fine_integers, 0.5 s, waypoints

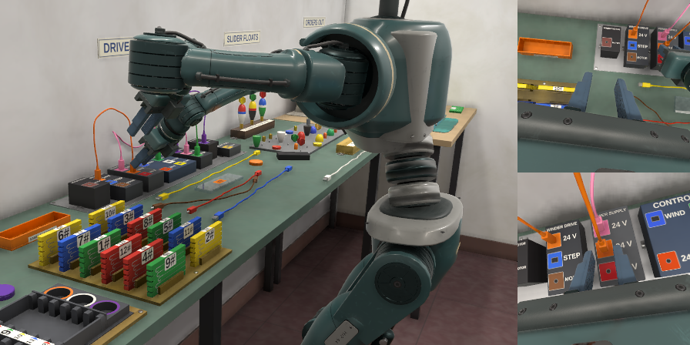R 637 -2 877, 70 0 -71, 0 -100 0, 28. L 503 177 1010, 63 1 -78, -10 -99 -9, 34. Base. Camera -257 1203 1282, 40 -87 -28, -90 -43 4
63687,-206,87727,29043,13,11884,2792,50277,17697,100994,-29035,1964,-10304,3392,0,0,0

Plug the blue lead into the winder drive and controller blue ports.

55952,-1694,94760,29054,837,11269,3392,46701,14878,98504,-28161,6614,-6191,3392,4,-12,0
